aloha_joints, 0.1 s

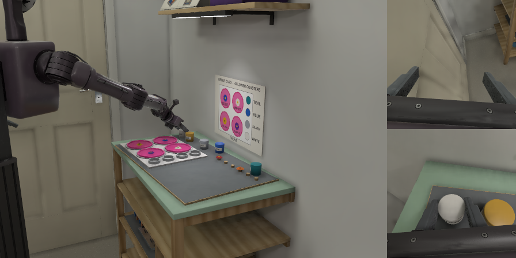R joints 61 23 -73 47 -20 -38 -87, 788 -243 852, 72 -19 -66, -26 -97 0, 44. L joints -15 118 -81 113 62 12 -124, 304 497 918, 78 -23 -58, -53 -74 -42, 110. Torso joints 743. Base. Camera -790 -1325 1389, 81 52 -27, 54 -84 0
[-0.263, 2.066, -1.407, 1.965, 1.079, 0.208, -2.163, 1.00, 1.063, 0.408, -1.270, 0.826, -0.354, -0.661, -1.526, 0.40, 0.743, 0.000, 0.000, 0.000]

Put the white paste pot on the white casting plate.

[-0.263, 2.066, -1.407, 1.965, 1.079, 0.208, -2.163, 1.00, 1.061, 0.409, -1.272, 0.828, -0.346, -0.659, -1.524, 0.36, 0.743, 0.000, 0.000, 0.000]
